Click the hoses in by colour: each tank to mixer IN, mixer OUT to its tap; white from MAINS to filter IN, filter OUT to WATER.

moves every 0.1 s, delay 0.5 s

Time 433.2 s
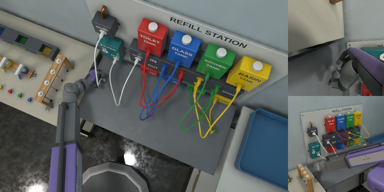C576 R442816350565576498507496600010t518527604i518568605m506536587r491532578l481532570e415765301

hold
hold
hold
hold
R501499500500498500500
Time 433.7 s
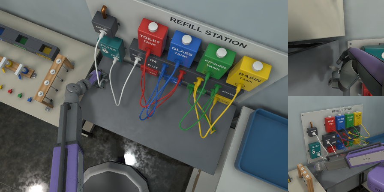C576 R443816350565576498507496600010t518527604i518568605m506536587r491532578l481532570e416766301

R501499500499496498500
R501499499499494496500
R501499499500491494500
R501498499500488493500
R501498499500487491500
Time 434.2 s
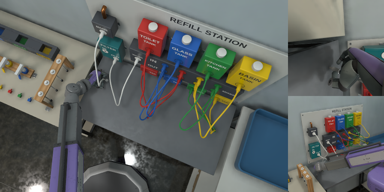C576 R443816351565576499506496600010t518527604i518568605m506536587r491532578l481532570e416765301

R501499499500487490500
R501500499500487488500
R501500499500489487500
R501500499500492486500
R501499499501495487500
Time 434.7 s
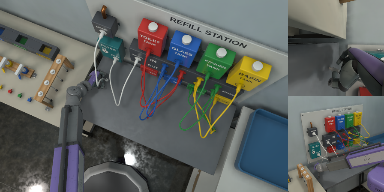C576 R443816351572569509489498599010t518527604i518568605m506536587r491532578l481532570e417767297

R501499500502497488500
R501499500501498491500
R501499500501499494500
hold
R501499499
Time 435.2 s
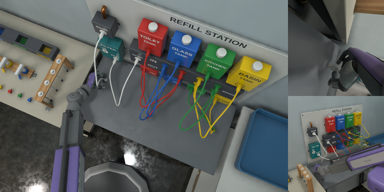C576 R444815351583551522472503596010t518527604i518568605m506536587r491532578l481532570e416773292

hold
hold
hold
hold
hold
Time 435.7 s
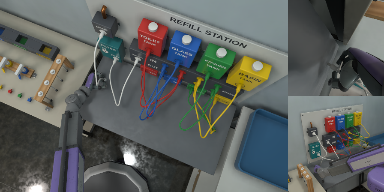C576 R444815352587543525471504596010t518527604i518568605m506536587r491532578l481532570e414776292

R502499499500500499500t500502500i500498500
R503500500t500503499i500497499m500500499l501500500
R504500500500499498500t500501500i500499500m500501500l501500501
R503500500t500502499i500497499m500500499l501500500
R502499499501500499500t500506498i501493497m500499497r500499496l501499497
Rt500499500i500499500m500500501r500499500l500500501
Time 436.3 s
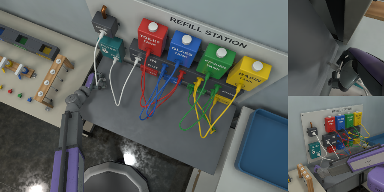C576 R444815352587543525471504596010t518527604i518568605m506536587r491532578l481532570e414776292

Rt500498501i500502501l500500501
R501499500i499504502m500501502r500500501
hold
hold
hold
